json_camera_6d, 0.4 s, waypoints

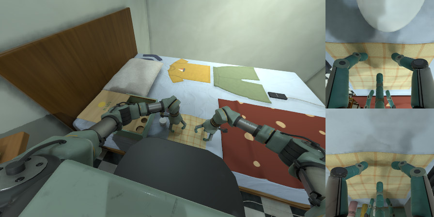R 271 171 747, -19 58 79, -72 46 -52, 62, tips 0 -39 146, 34 20 147, -34 20 147. L 102 133 781, 20 67 71, -21 -68 70, 63, tips 0 39 147, 34 -20 147, -34 -20 147. Base. Camera 1214, 0 -64 -77
{"right": {"position": [0.271, 0.171, 0.747], "rotation": [0.665, 0.669, -0.332, -0.721, 0.461, -0.517], "gripper": 0.062, "thumb": [0.000, -0.039, 0.146], "index": [0.034, 0.020, 0.147], "middle": [-0.034, 0.020, 0.147]}, "left": {"position": [0.102, 0.133, 0.781], "rotation": [-0.956, 0.292, -0.010, -0.215, -0.679, 0.702], "gripper": 0.063, "thumb": [0.000, 0.039, 0.147], "index": [0.034, -0.020, 0.147], "middle": [-0.034, -0.020, 0.147]}, "base": [0.000, 0.000, 0.000]}

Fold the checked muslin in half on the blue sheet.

{"right": {"position": [0.271, 0.178, 0.756], "rotation": [0.665, 0.669, -0.331, -0.721, 0.461, -0.516], "gripper": 0.063, "thumb": [0.000, -0.039, 0.146], "index": [0.034, 0.020, 0.147], "middle": [-0.034, 0.020, 0.147]}, "left": {"position": [0.102, 0.139, 0.789], "rotation": [-0.956, 0.292, -0.009, -0.214, -0.679, 0.702], "gripper": 0.063, "thumb": [0.000, 0.039, 0.147], "index": [0.035, -0.020, 0.147], "middle": [-0.034, -0.020, 0.147]}, "base": [0.000, 0.000, 0.000]}
